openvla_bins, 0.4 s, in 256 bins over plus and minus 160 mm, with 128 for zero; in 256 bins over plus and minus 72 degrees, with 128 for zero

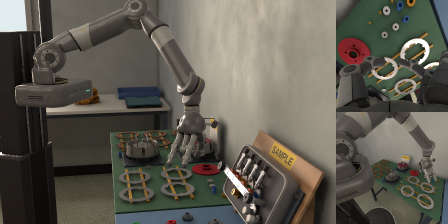R 97 178 1497, 5 99 12, -53 13 -84, 31, tips 0 -28 158, 30 124 157, 0 26 160, -30 124 157. Base. Camera 594, -1 -98 -22

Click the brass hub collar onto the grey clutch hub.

161 146 90 128 185 140 52 128 128 128 128 128 128 128 128 128 128 128 128 128 128 128
